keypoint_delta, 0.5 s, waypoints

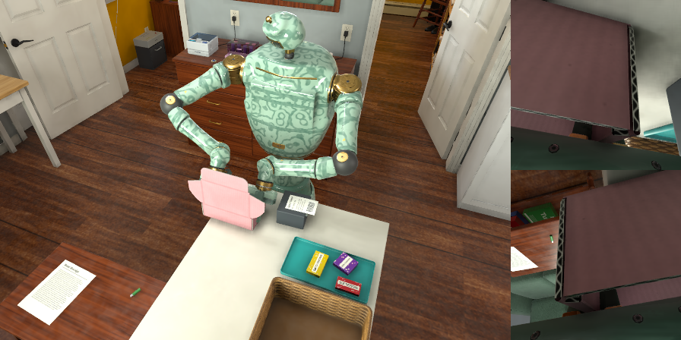R -199 1061 1008, -24 80 -55, 92 1 -39, 9. L -6 1061 925, -23 79 -56, 92 0 -38, 9. Base. Camera 1088, -1 66 75, 100 1 0

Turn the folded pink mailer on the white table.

R499498501504495492487495499 L501497501491497500508497493 B500500500
